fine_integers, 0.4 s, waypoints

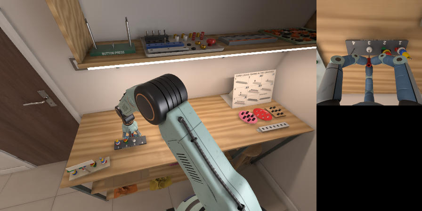R 470 299 92, 0 0 -100, 46 89 0, 10, tips 0 -14 132, 11 6 132, -11 6 132. Base. Camera 48 197 774, 70 -11 -71, -16 -99 0
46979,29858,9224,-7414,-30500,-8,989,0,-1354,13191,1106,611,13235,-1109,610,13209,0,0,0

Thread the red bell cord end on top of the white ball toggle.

46963,29850,8181,-7417,-30504,-15,0,0,-939,12981,433,269,12769,-454,239,12751,-5,-14,0
